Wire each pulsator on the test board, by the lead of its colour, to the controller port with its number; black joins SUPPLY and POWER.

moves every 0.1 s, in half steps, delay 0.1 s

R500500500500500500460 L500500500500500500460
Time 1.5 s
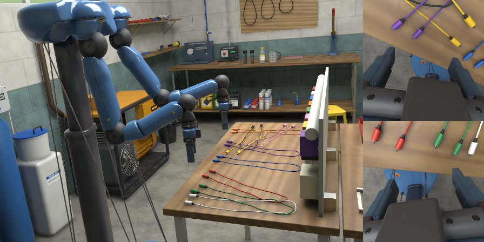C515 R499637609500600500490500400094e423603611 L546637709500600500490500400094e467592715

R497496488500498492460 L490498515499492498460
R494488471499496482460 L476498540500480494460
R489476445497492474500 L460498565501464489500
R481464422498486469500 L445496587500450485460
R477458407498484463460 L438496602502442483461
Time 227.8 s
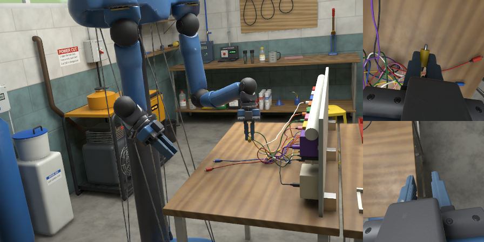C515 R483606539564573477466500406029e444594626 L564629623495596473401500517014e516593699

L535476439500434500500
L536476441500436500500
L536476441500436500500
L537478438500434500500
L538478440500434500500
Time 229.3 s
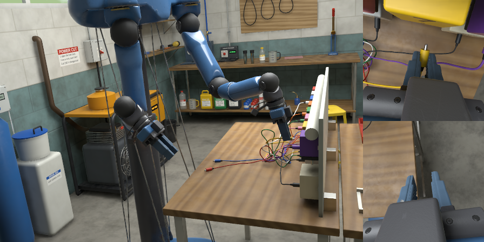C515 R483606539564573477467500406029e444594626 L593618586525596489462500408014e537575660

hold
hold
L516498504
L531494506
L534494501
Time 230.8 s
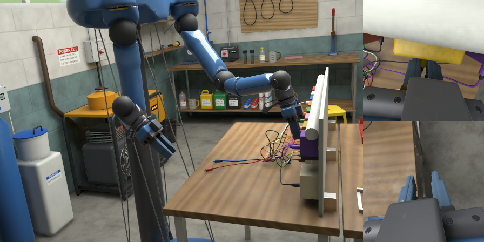C515 R482605540564573477466500406029e444594626 L603618585524597490462500408014e545568655

L499500498
L498500499
L498500501499500498500
hold
hold
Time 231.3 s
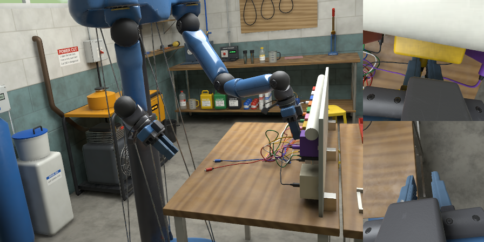C515 R483606539564573477467500406029e445594626 L603618585525596489462500408014e543571657

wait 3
L498498501
hold
hold
L496498501500500500514
hold
hold
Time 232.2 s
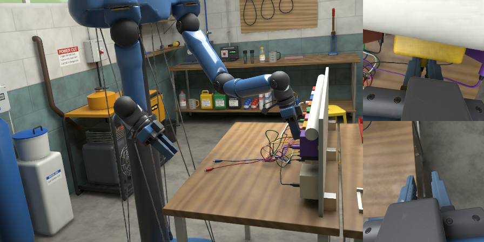C515 R483606539564573477467500406029e444594626 L603618585526596489462500408014e543571657

hold
hold
L500500500
L497488503500502500506
L488466509500508500500
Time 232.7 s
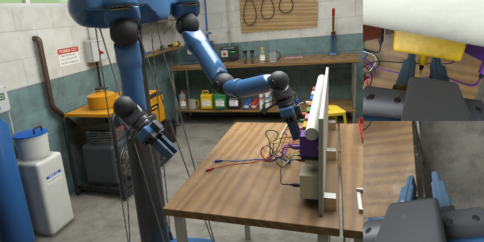C515 R483606539564573477466500406029e444594626 L602617585526596489461500408033e543571657

L473464524500524500500
L455478541500546500500
L447496556500560500500
L444510561500566500500
L446522562502568499500
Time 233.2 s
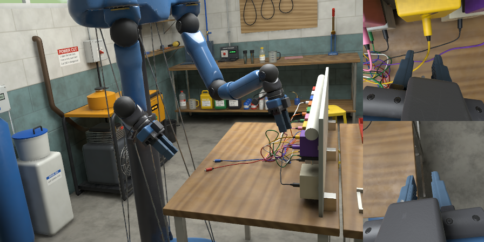C515 R483606539564573477467500406029e444594626 L592612594520596480430500428034e537579666

L448528562502568499500
L448530560501568502500
L446530560501568502500
L446530560502568499500
L446530562502568499500
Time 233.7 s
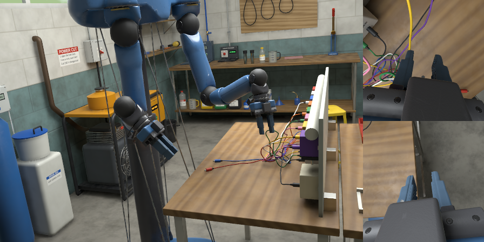C515 R483606539564573477467500406029e444594626 L577619611504596472401500485034e528589684

L446528562500568500500
L447528564500566500500
L447530564501566502500
L449530564501568502500
L449530564500568500500
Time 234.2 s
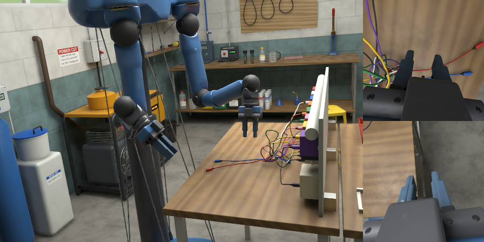C515 R483606539564573477467500406029e444594626 L562627628487596475412500547034e518593698

L447530566502568499500
L449530566503568497500
L451530565503568495500
L451530565503568495500
L451532565503568495500
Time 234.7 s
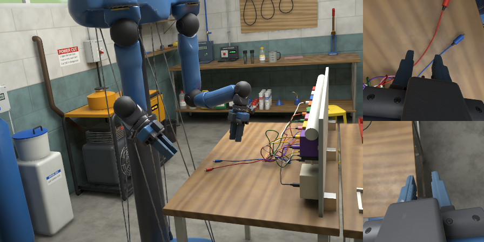C515 R483606539564573477467500406029e444594626 L548636646477597489458500591034e508594708

L452536561500566500500
L455538556499562504500
L464540543501548504500
L474542526501530504500
L483532513501516504500
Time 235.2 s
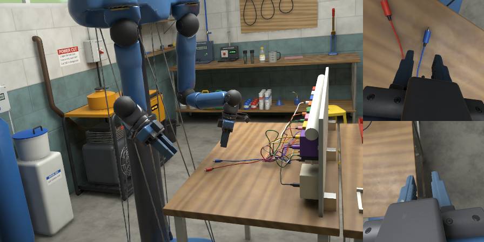C515 R483606539564573477467500406029e444594626 L536646660474597503511500599034e499593718

L493514504
hold
hold
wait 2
L502498499
hold
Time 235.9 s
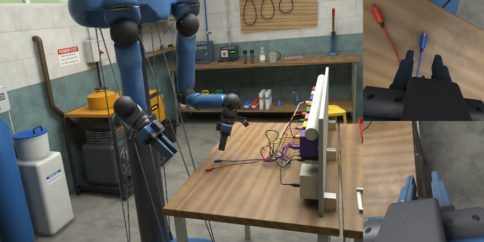C515 R483606539564573477467500406029e444594626 L535649661473596504515500599034e499593720

hold
hold
L494520500
L487540499
L484552500498498501500
L484554502
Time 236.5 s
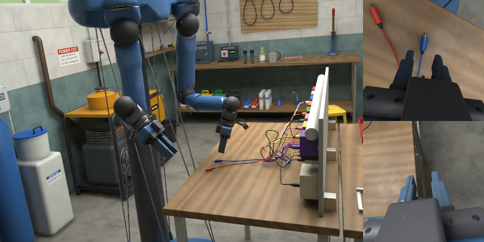C515 R483606539564573477467500406029e444594626 L534654661473596505515500599034e499593720

L486548502
L490538501500500500500
L494524500
L498512501
L500506500
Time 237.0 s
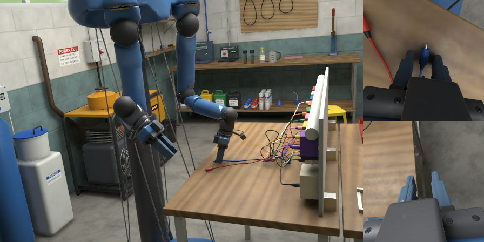C515 R483606539564573477467500406029e444594626 L530665661472596504514500599034e499592721

L500502500
L500502500500500500466
hold
hold
hold
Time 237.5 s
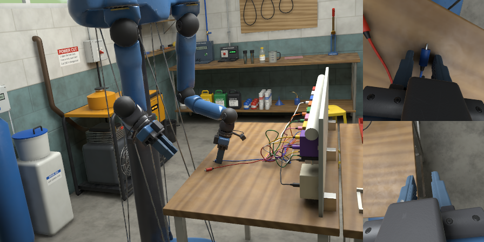C515 R483606539564573477467500406029e444594626 L530666661473596504514500599033e499592721

hold
hold
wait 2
L502472501500496500500
L507442502500486500500
L527430507500464500500
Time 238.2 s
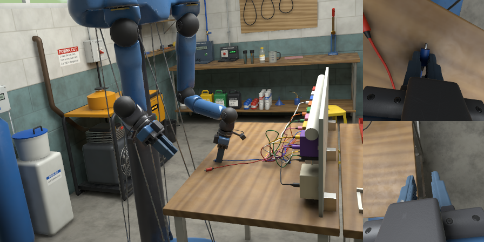C515 R483606539564573477467500406029e444594626 L530663662473596503513500599014e498592721

L547430514500444500500
L563438518500434500500
L570448520500432500500
L577456523502432499500
L580460522502434499500
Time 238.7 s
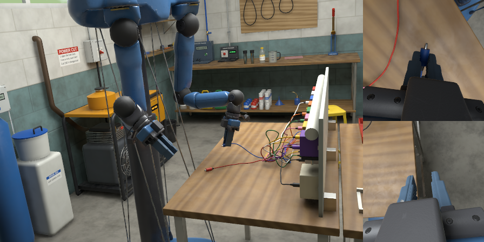C515 R483606539564573477467500406029e444594626 L543646665474596489463501593014e494592718

L583462523500434500500
L583464525500432500500
L583466525502432499500
L583466525502432499500
L584468527500434500500
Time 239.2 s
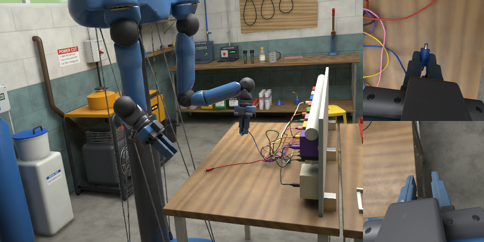C515 R483606539564573477467500406029e444594626 L566636672486596476415500552014e500594710

L586470526500434500500
L586470526502432499500
L585470529502432499500
L586470528500432500500
L586472528500434500500
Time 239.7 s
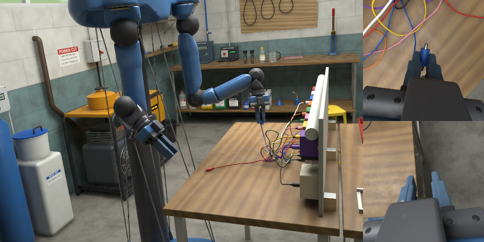C515 R483606539564573477467500406029e444594626 L589627680503596473400500490014e512594707

L587474530502434499500
L587474530501432498500
L586476528499432498500
L588478526500432500500
L588482520500434500500
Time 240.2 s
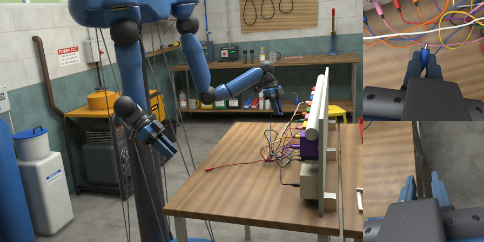C515 R483606539564573477467500406029e444594626 L614620688519596479426500432014e528592706

L586488512502442499500
L570496500502462499500
L549502491499482498500
L525502491
hold
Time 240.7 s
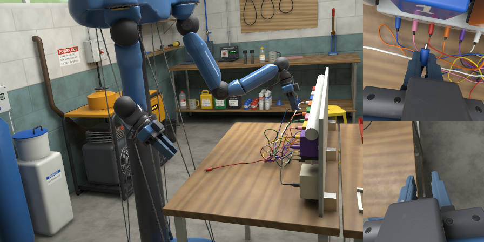C515 R483606539564573477467500406029e444594626 L634618690525596490462500408014e544587704

hold
hold
hold
hold
L518498504
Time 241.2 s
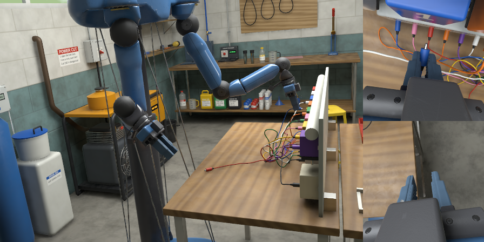C515 R483606539564573477467500406029e444594626 L635618690526596489462500408014e544587704

L533496506
L533496499
L527500493
L521500492
L517498493
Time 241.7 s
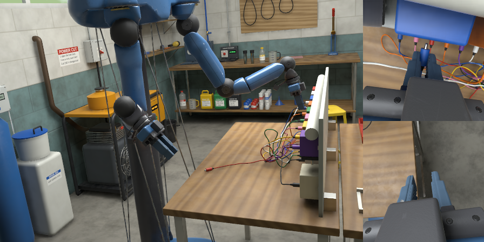C515 R483606539564573477467500406029e444594626 L641618689526596489462500408014e550584703

L518498491
L522500490
L528500488
L534500487
L534500487
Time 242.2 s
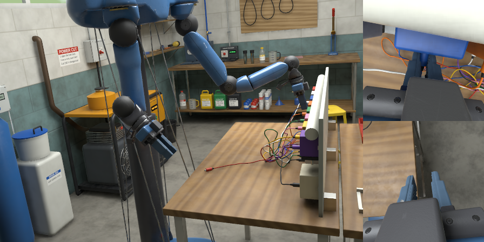C515 R482606540564573477467500406029e444594626 L644618689524597490462500408014e555582702

L524500489
L511500495
L500500500
L498500501
hold
